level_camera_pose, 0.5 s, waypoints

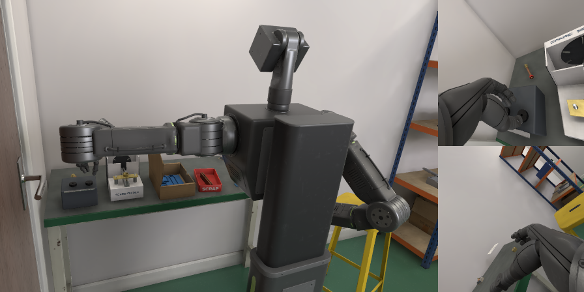R 327 563 1215, -64 -6 76, 77 -4 64, 81, tips 13 -10 103, 18 89 104, 3 90 105, -11 90 102, -24 88 86. L -431 523 1072, 0 100 0, 89 0 -46, 26, tips 12 -20 104, 20 -59 105, 5 -58 105, -8 -34 55, -18 -33 50. Base. Camera 653, 3 34 94, 100 -8 0
R582641554436494576577496564081t500500500i500500500m500500500r500500500l500500500 L392631518500600500589500454026t500500500i500500500m500500500r500500500l500500500 B500500500

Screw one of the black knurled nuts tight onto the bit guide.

L391634517500600500590500456028t500502500i500498500m500498500l500500499
